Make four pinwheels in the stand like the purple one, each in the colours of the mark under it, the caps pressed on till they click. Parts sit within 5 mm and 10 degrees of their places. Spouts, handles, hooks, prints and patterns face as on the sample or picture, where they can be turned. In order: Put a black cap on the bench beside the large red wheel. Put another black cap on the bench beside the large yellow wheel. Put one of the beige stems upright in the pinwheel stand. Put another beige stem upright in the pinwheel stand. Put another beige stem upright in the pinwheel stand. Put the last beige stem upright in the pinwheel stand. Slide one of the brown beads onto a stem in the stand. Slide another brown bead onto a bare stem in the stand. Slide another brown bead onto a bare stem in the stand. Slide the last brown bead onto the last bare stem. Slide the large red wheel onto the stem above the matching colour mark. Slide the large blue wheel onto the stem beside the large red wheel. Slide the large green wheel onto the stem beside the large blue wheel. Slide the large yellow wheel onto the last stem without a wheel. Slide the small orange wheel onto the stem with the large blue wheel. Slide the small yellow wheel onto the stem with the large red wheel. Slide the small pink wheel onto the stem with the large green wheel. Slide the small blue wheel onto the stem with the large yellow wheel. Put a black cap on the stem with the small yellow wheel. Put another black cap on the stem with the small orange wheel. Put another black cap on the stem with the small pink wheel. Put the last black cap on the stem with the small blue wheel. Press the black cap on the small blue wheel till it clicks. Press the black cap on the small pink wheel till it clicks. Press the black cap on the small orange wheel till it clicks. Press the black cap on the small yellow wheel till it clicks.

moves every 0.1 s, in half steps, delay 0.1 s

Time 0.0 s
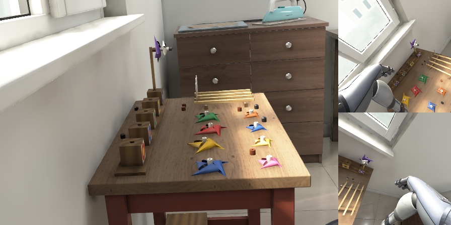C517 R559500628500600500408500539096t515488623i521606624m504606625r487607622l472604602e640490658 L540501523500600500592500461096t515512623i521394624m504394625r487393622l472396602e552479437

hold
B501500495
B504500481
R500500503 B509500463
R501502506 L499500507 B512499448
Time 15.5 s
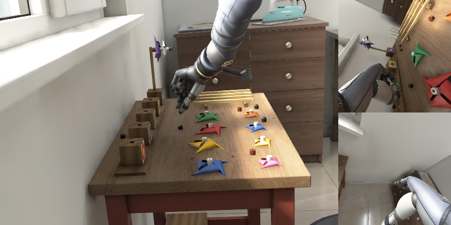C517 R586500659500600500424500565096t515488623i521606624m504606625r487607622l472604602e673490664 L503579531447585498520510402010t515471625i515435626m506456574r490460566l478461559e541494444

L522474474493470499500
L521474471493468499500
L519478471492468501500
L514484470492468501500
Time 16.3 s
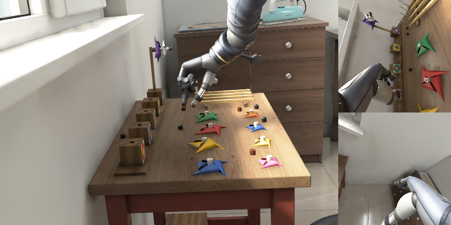C517 R587500659500600500424500565096t515488623i521606624m504606625r487607622l472604602e673490664 L509573519454583468559501419010t515471625i515435626m506456574r490460566l478461559e541493444

L483520499
L490512500499498502500
L497506500
hold
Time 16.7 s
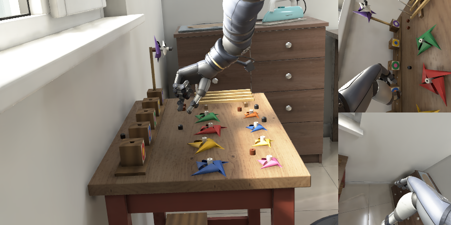C517 R586500659500600500424500565096t515488623i521606624m504606625r487607622l472604602e673490664 L506577518457582463565500424010t515471625i515435626m506456574r490460566l478461559e540496446

hold
hold
L477502502
L455504504
L444506505e490498512
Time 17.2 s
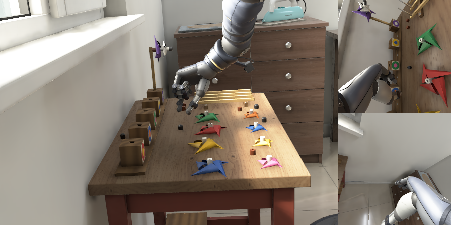C517 R587500659500600500424500565096t515488623i521606624m504606625r487607622l472604602e673490664 L504577518456582463565500424010t515471625i515435626m506456574r490460566l478461559e540497447

L441508506
L438506506
L438506506501500498500
L438506506
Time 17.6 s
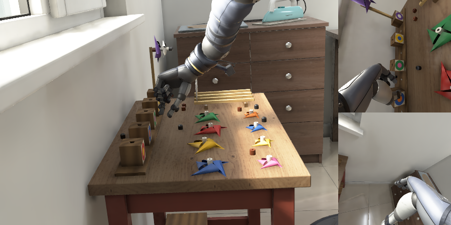C517 R586500659500600500424500565096t515488623i521606624m504606625r487607622l472604602e673490664 L493579519457582463565500424010t515471625i515435626m506456574r490460566l478461559e538497450

L438506506
L440508507500500500500
L440510507
L443518513
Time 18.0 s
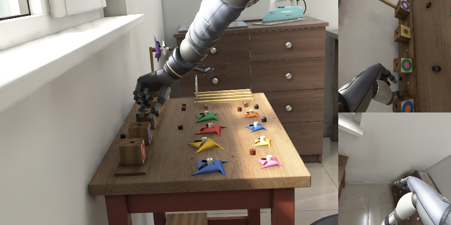C517 R586500659500600500424500565096t515488623i521606624m504606625r487607622l472604602e673490664 L477581521457583463565500424010t515471625i515435626m506456574r490460566l478461559e535499454

L450526516
L462524515
L475516511
L488508505
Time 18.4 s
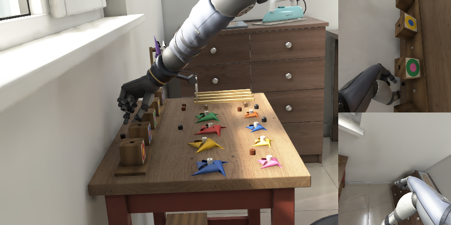C517 R586500659500600500424500565096t515488623i521606624m504606625r487607622l472604602e673490664 L466585524458583463565499424010t515471625i515435626m506456574r490460566l478461559e533504461

L495502503
hold
L500500500
hold
hold
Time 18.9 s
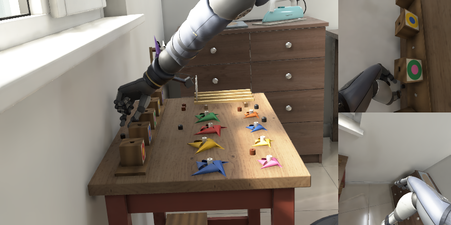C517 R586500659500600500424500565096t515488623i521606624m504606625r487607622l472604602e673490664 L465587525457583463565500424010t515471625i515435626m506456574r490460566l478461559e532505463

hold
L497510497500498500500
L493520496
L490524497e496506515
L490524497
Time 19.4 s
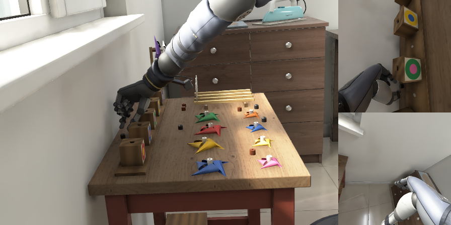C517 R587500659500600500424500565096t515488623i521606624m504606625r487607622l472604602e673490664 L464589525458583463566500424010t515471625i515435626m506456574r490460566l478461559e532506464

L491520495
L493518496
L496510499
hold
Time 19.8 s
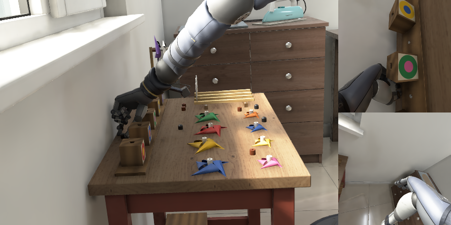C517 R586500659500600500424500565096t515488623i521606624m504606625r487607622l472604602e673490664 L462593524458583463565500424010t515471625i515435626m506456574r490460566l478461559e532508466

Lt500495500i500505500
Lt501494500i501506500
Li501506500
Lt500494500i501508500
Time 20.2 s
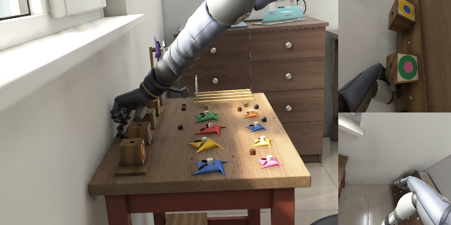C517 R587500659500600500424500565096t515488623i521606624m504606625r487607622l472604602e673490664 L461593524457583463565500424006t515468625i515437626m506456574r490460566l478461559e532508466

Li501508499
Lt500496499i501507498r500500499
Lt501494497i502508496m501500497r500500497l501499498
hold
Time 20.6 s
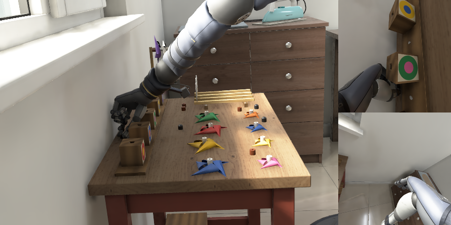C517 R587500659500600500424500565096t515488623i521606624m504606625r487607622l472604602e673490664 L461593524457583463565500424002t515466625i515440627m506456574r490460566l478461559e532508466

Lt501490497i502510497m500500497r500500497l501500497
Lt501491498m500500497r500500497l500500498
hold
L503502497m500500497r500499498l500500498
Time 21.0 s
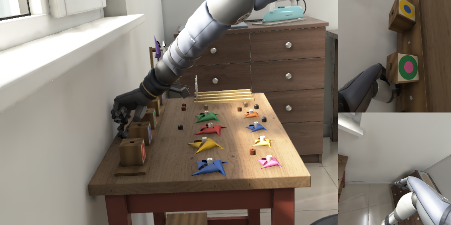C517 R587500659500600500424500565096t515488623i521606624m504606625r487607622l472604602e673490664 L461593524457583463565500424001t515465624i516441626m506456571r490460562l479461556e532508466

L510486500
L517468504m500500497r500499498l500499498
L526456500t501493498i501508498m500500499r500499499
L536458494l500499500
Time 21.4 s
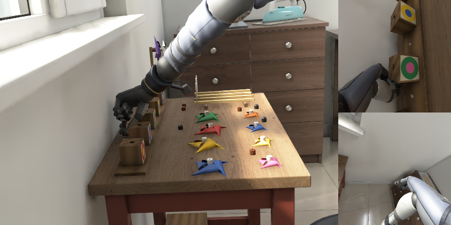C517 R586500659500600500424500565096t515488623i521606624m504606625r487607622l472604602e673490664 L463590524458583463565500424002t515465625i516441626m506456568r490459560l478460554e532506464

L547462487
L558468483m500500501
L570476485
L581484489
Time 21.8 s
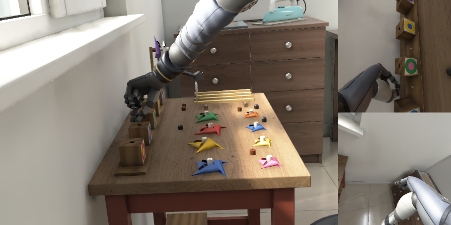C517 R586500659500600500424500565096t515488623i521606624m504606625r487607622l472604602e673490664 L473582522457583463565500424002t515465625i516441626m506456567r490459560l478459554e535500456

L587488492
L587490492
L587492492t502492498i501509497
L580500488t502491498i501510497m500500499
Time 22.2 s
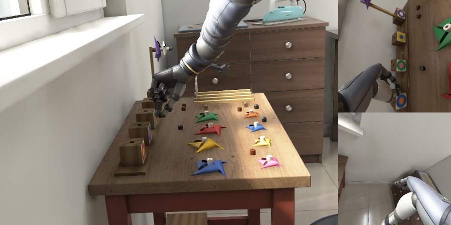C517 R587500659500600500424500565096t515488623i521606624m504606625r487607622l472604602e673490664 L492579520457583463565500424002t515465625i516441626m506456568r490459560l478459554e538497449

L545526477
L507550469t501492498i501508498
L489556475e496510507
L490550490
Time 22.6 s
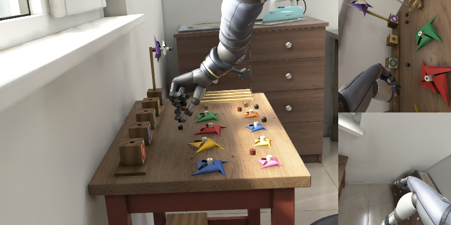C517 R587500659500600500424500565096t515488623i521606624m504606625r487607622l472604602e673490664 L502583515457583463565500424002t516465625i516441626m506456567r490459560l478459554e540498447

L494538498m500500501
L500530500
L500516500
hold
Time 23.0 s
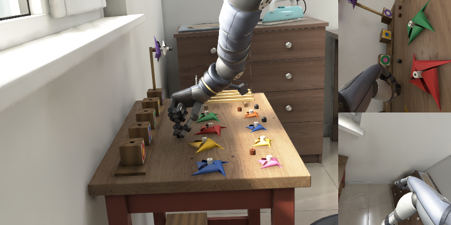C517 R586500659500600500424500565096t515488623i521606624m504606625r487607622l472604602e673490664 L501593514458583463566500424002t516465625i516441627m506456568r490459560l478459554e539501449

L500502500
hold
Lt500494499i501506499
L500500500t500498500i500502500
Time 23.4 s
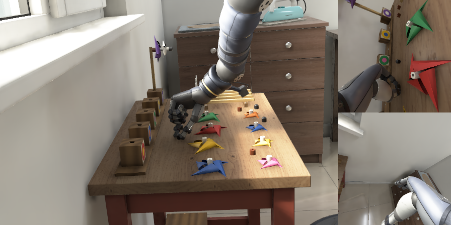C517 R587500659500600500424500565096t515488623i521606624m504606625r487607622l472604602e673490664 L501593514457583463565500424002t516466625i516441626m506456568r490459560l478459554e539502450

Lt500501500i500499500
Lt501502499i500498499
Lt501503499i500497499
Lt500504500i499495500
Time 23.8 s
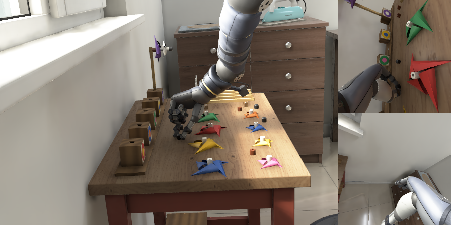C517 R586500659500600500424500565096t515488623i521606624m504606625r487607622l472604602e673490664 L501593514458583463565500424005t516468625i516440626m506456568r490459560l478459554e539502450

Lt499505500i499494500m500500502r500500502l500501502
Lt499503500i499497500r500500503l501502503
Lt499501499i500499499m500500502r500499503l501501504
Li500501499m500500502r500500502l501501503
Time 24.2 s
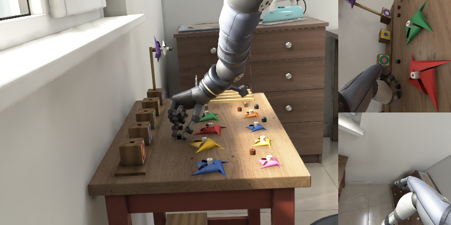C517 R587500659500600500424500565096t515488623i521606624m504606625r487607622l472604602e673490664 L501593514458583463565500424012t515472625i515435626m507456570r490459562l478461557e539502450

Lt500499500m500500502r500500502
L500498500m500500502l500500501
Lm500500502r500500502l500500501
Lr500501501
L500496500m500500502r500501501
L500482500r500501501
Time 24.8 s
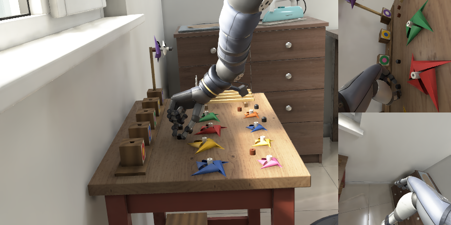C517 R587500659500600500424500565096t515488623i521606624m504606625r487607622l472604602e673490664 L501593514458583463565500424010t515471625i515436625m507456573r490459565l479461559e539502450

L500468500
L501456498
L501452498
L500462500
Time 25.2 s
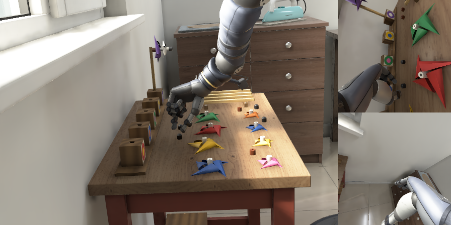C517 R586500659500600500424500565096t515488623i521606624m504606625r487607622l472604602e673490664 L501587514458583463565500424010t515471625i515436625m507456574r490460566l479461560e540498447

L500474500
hold
L500496500
L500500500
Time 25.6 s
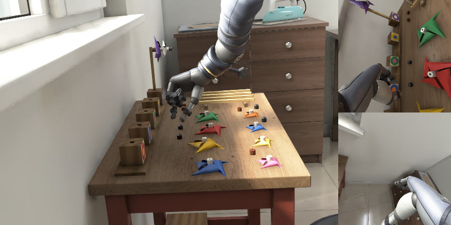C517 R587500659500600500424500565096t515488623i521606624m504606625r487607622l472604602e673490664 L501581514458583463566500424010t515471625i515436625m507456574r490460566l479461560e540495445

hold
R500498500 L500500500
R500490500e500490500 L500490500e499490502
R500474500e500474500 L500474500e499474502
R501464498e500464500 L500464500e499464502
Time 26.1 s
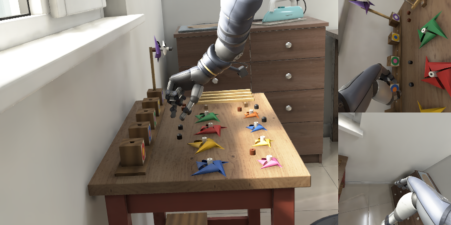C517 R586498659500600500424500565096t515488623i521606624m504606625r487607622l472604602e673490664 L501579514458583463565500424010t515471625i515436625m507456574r490460566l479461560e540494445

R501466498e500466500 L500466500e499466502
R500480500e501478498 L500480500e499480502
hold
hold
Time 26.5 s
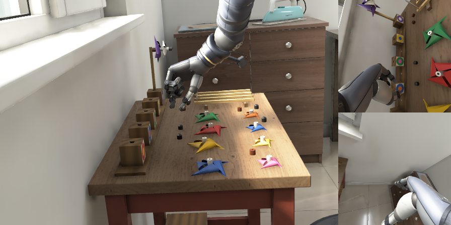C517 R586492659500600500424500565096t515488623i521606624m504606625r487607622l472604602e673483664 L501573514458583463565500424010t515471625i515436625m507456574r490460566l479461560e540487446

hold
hold
B499500500
B490500500
B477500500
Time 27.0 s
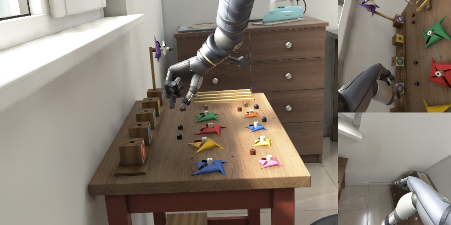C517 R586492659500600500424500565096t515488623i521606624m504606625r487607622l472604602e673483664 L501573514458583463565500424010t515471625i515436625m507456574r490460566l479461560e540488445

L505496497 B469500501
B471500501
B484500501
hold
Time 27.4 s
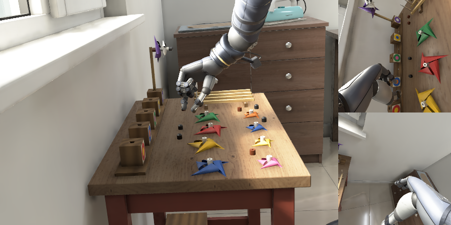C517 R594492653500600500424500565096t515488623i521606624m504606625r487607622l472604602e682483657 L509573507457583463565500424010t515471625i515436625m507456574r490460566l479461560e549487438

hold
hold
hold
hold
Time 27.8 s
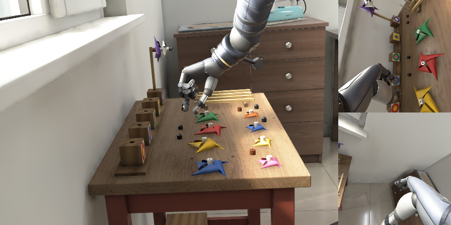C517 R594493652501600500424501565096t515488623i521606624m504606625r487607622l472604602e682483656 L509574506458583463566499424010t515471625i515436625m507456574r490460566l479461560e550488437

hold
hold
hold
hold
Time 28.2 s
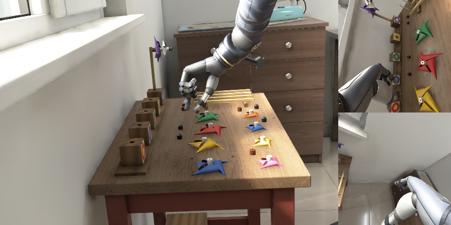C517 R596492651500600500424500565096t515488623i521606624m504606625r487607622l472604602e682483656 L510573506458583463565500424010t515471625i515436625m507456574r490460566l479461560e550487437

L511498525502504494500t500499500i500501500
L518498551505510488500t500495499i500504499r500500499
L521500572506514484500t500499500i500499500r499500500
L523502582505516481500i500500501
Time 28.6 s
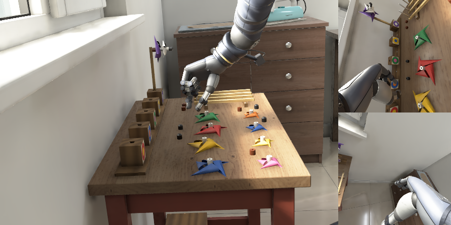C517 R596492651500600500424500565096t515488623i521606624m504606625r487607622l472604602e682483656 L512573511460585466563498422008t515470624i515437625m507456574r490460566l479461560e548489439

L527500590508516478500
L530500595509518476500i500501500
L532500599509520476500r501500500
L529502599509520476500e474518559
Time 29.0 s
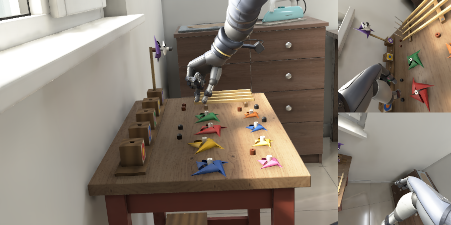C517 R596492651500600500424500565096t515488623i521606624m504606625r487607622l472604602e682483656 L519574531471592475552493415008t515469624i515437626m507456574r489460566l479461560e544494448

L529502599509518476500e475516565
L529502599509518476500e478516567
L532502599509520476500e481516570
L531504598509520476500e483514574
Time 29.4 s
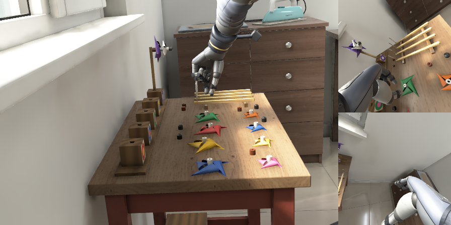C517 R596492651500600500424500565096t515488623i521606624m504606625r487607622l472604602e682483656 L526574553485598484537491408008t515469625i515437625m507456574r490460566l479461560e539498462

L529504599509520476500
L528504601509520476500
L529504599509518476500
L529506599510518475500
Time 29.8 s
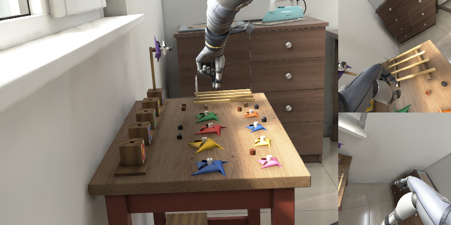C517 R596492651500600500424500565096t515488623i521606624m504606625r487607622l472604602e682483656 L533576576501600491520491403008t515470625i515437625m507456574r490460566l479461560e536501480

L531508598510520475500
L529510597510520475500
L527514593509520476500
L523516582508518478500
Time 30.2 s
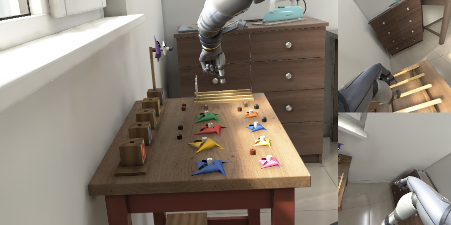C517 R596492651500600500424500565096t515488623i521606624m504606625r487607622l472604602e682483656 L541577598519598496504495400008t515470625i515437625m507456574r490460566l479461560e538507500

L514516553506514484500
L507516524505508491500
L502512507504504495500
L500506500
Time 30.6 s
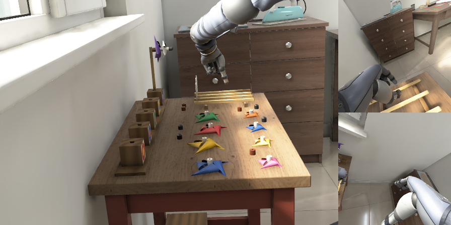C517 R596492652500600500424500565096t515488623i521606624m504606625r487607622l472604602e682483656 L545580610531595497494499400008t515470625i515437625m507456574r490460566l479461560e546513514

L500502500
hold
hold
hold
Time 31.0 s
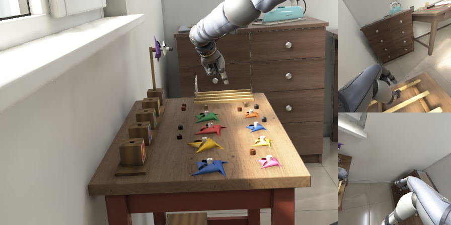C517 R596492651500600500424500565096t515488623i521606624m504606625r487607622l472604602e682483656 L545582611532595498493501400008t515470625i515437625m507456574r490460566l479461560e546514515

hold
L501514498
L503528500
L504534501
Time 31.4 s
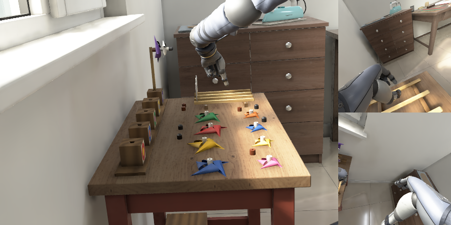C517 R596492651500600500424500565096t515488623i521606624m504606625r487607622l472604602e682483656 L545584611532595498493501400008t515470625i515437625m507456574r490460566l479461560e547514515

L502534501
L501532498
L500524497
L500510500
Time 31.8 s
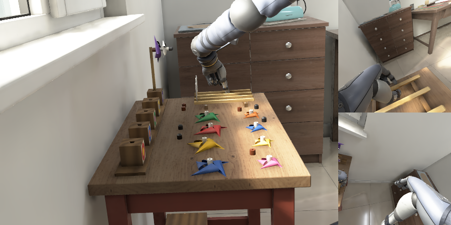C517 R596492651500600500424500565096t515488623i521606624m504606625r487607622l472604602e682483656 L546591611532595498493501400008t515470625i515437625m507456574r490460566l479461560e550518518

hold
hold
Lt500495500i500504500
hold
Lt500495500i501505500
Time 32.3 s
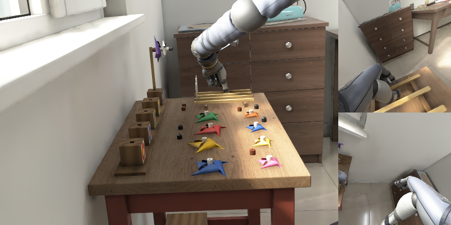C517 R596492651500600500424500565096t515488623i521606624m504606625r487607622l472604602e682483656 L546591611532595498493501400005t515468625i515439625m507456574r490460566l479461560e551518518

Lt500495500i501505500
Lt500495500i501505500
Lt500499500i500501500
Lt500495498i500505498m500500499r500500499l500500499
